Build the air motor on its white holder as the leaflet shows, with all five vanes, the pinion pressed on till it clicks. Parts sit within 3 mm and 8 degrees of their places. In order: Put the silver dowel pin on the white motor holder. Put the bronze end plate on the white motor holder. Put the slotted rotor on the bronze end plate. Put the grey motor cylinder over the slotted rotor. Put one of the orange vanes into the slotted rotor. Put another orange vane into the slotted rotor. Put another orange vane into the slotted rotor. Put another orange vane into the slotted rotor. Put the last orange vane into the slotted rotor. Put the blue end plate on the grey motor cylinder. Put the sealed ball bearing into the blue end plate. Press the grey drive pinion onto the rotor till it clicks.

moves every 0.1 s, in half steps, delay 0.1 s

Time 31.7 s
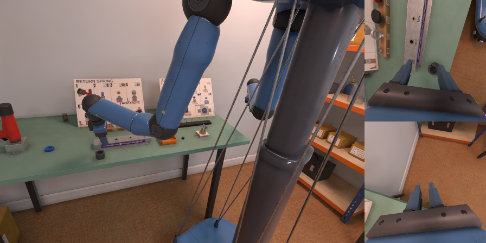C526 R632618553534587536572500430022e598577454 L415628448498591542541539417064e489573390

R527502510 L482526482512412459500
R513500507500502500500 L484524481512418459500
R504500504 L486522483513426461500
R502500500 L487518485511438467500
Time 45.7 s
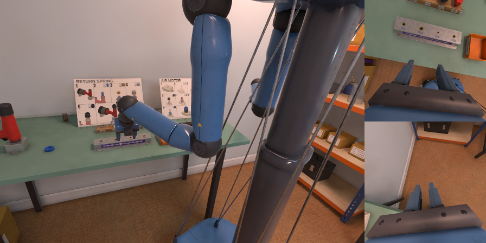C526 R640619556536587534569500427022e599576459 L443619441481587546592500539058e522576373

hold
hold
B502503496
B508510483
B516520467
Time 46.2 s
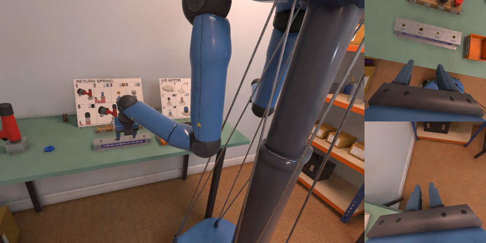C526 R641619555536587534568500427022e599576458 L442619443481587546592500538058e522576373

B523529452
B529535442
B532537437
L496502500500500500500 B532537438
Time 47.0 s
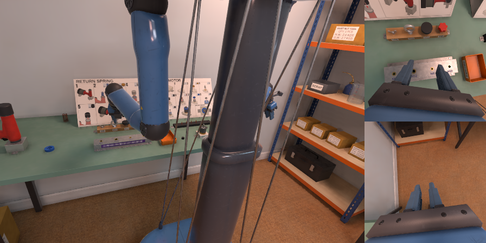C526 R650619529545587521542500409022e582576450 L427619484496587550600500508058e483576393

hold
hold
hold
hold
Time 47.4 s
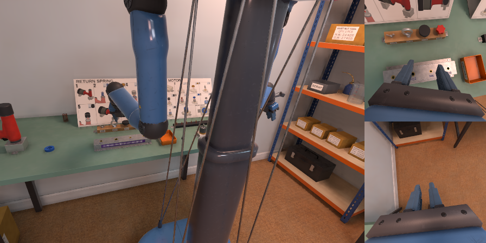C526 R652619527545587520541500409022e581576449 L428619485497587550600500506058e480576395

hold
L498502502
hold
hold
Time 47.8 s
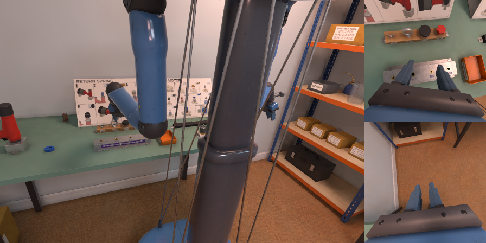C526 R651619528545587520541500409022e581576449 L427619485497587550600500507058e480576394

R488500501504504504493
R468502507507512507500
R441502513511520515500
R419502519516526521500
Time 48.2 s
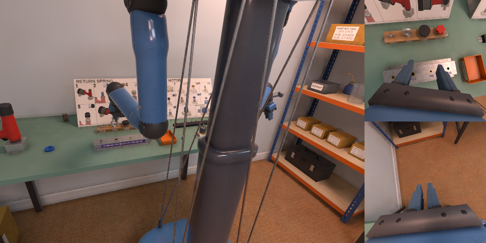C526 R647619529543588521535505406015e580576449 L428619485497587550600500507058e480576394

R403506521518532524500
R394508522518536526500
R392512524515538529500
R390512526513538529500
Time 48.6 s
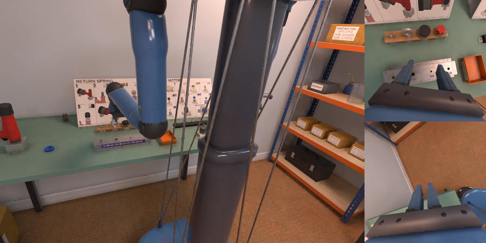C526 R624621534532592524508522403015e577577446 L427619485497587550600500507058e480576394

R390514526509536529500
R388514526507536530500
R388514526504538528500
R388518524500538526500
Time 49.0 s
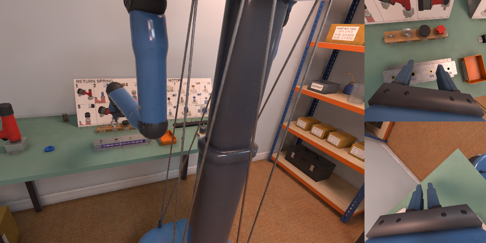C526 R600624540519596523475527407015e576577447 L428619485497587550600500507058e480576394

R390520524498538524500
R390520526496540522500
R390522526494540519500
R390524526491540517500
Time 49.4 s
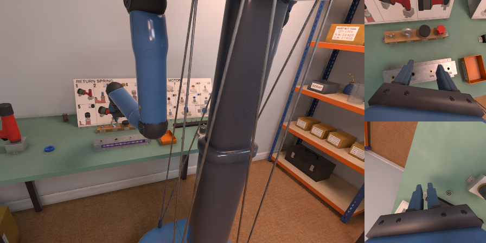C526 R576628545509598517444519419015e574576454 L428619485497587550600500507058e480576394

R390526526491542517500
R392524526489544515500
R398524523489542511500
R407524520491538507500
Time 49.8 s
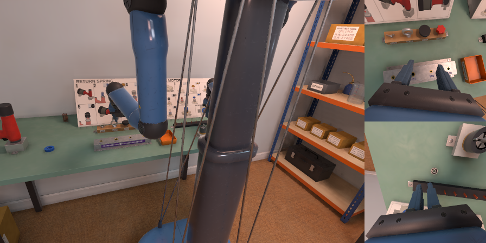C526 R552634551502600507420506441015e569573467 L428619485497587550600500507058e480576394

R423520517492532505500
R441514513492526505500
R461510510494518503500
R478506506498510502500
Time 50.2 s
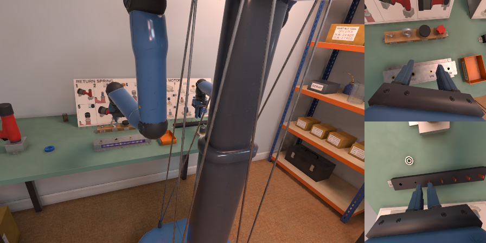C526 R536638554500600501408501461015e562567478 L427619485497587550600500507058e480576394

R488502503500504502500
R494500501
hold
hold
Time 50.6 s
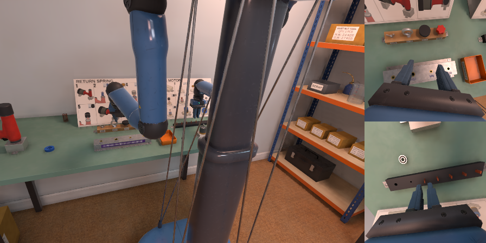C526 R534639555500600500407500463015e560566480 L428619485497587550600500507058e480576394

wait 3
R500512500498502500500
R498524502
R498522502
R500516500
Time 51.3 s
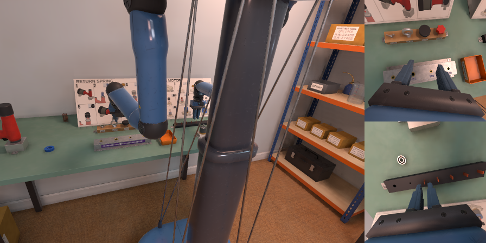C526 R534642555500600500407499464015e559565482 L428619485497587550600500507058e480576394

R500510500
hold
R500500500
R500500500500500500485
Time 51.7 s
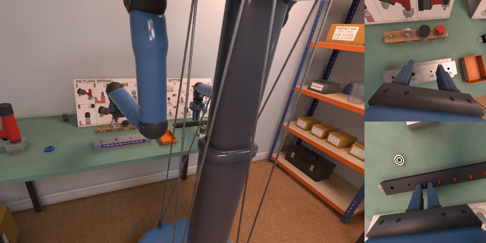C526 R533644555500600500407499464015e559565482 L428619485497587550600500507058e480576394

hold
hold
hold
hold
hold
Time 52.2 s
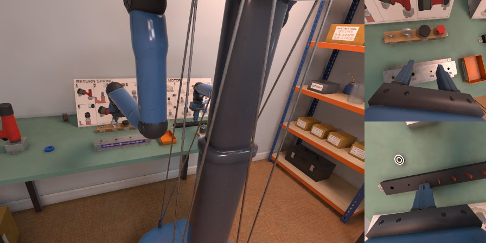C526 R533644555500600499407499464002e559565483 L428619485497587550600500507058e480576394

hold
hold
R500488498
R500474498
R502462496500494500500
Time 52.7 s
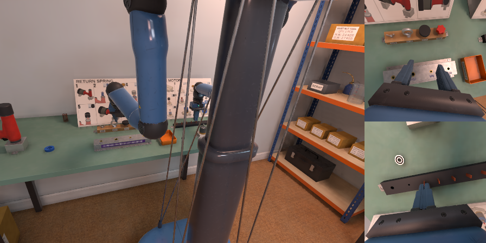C526 R533643555500600500407499464001e559565482 L428619485497587550600500507058e480576394

R501456490500486500500
R504458474500468500500
R504466457500446500500
R505472443500428498500
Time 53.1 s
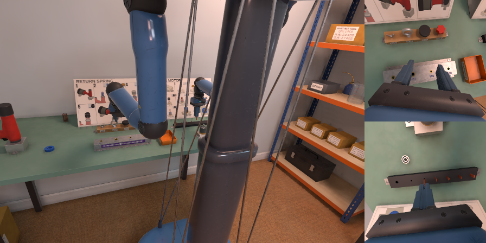C526 R534634552500600500412500452001e561568477 L428619485497587550600500507058e480576394

R504476437500420498500
R504478435500416500500
R506480435498416500500
R506484435498416500500
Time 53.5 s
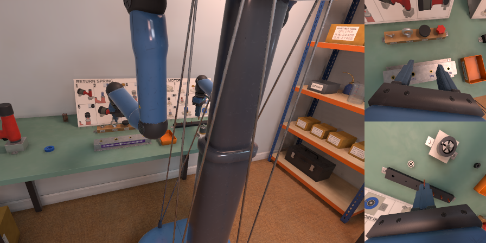C526 R535629539500600500453500411001e564573465 L428619485497587550600500507058e480576394

R506486437498414500500
R506486437500414500500
R504488437500416500500
R504490437500418498500
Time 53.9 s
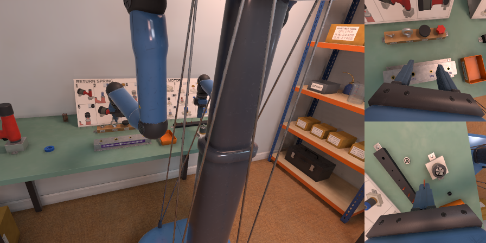C526 R536625525500600500517500401001e568576452 L428619485497587550600500507058e480576394

R505492441498422498500
R506494451498432500500
R505498461498444500500
R506508477500458500500
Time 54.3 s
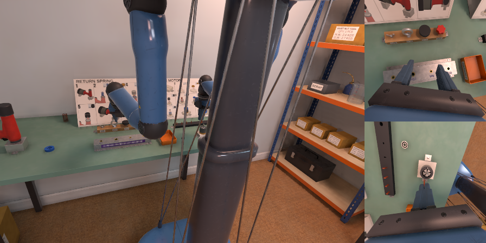C526 R537623512501600500569500428001e573577442 L428619485497587550600500507058e480576394

R509516493500472500500
R510520501498486500500
R506518503
R502510504
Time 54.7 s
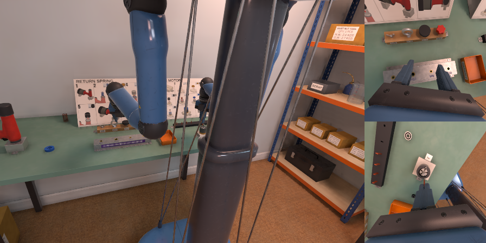C526 R539626509501600499584499445001e574577439 L428619485497587550600500507058e480576394

R500504502
R500502502502500500500
hold
hold
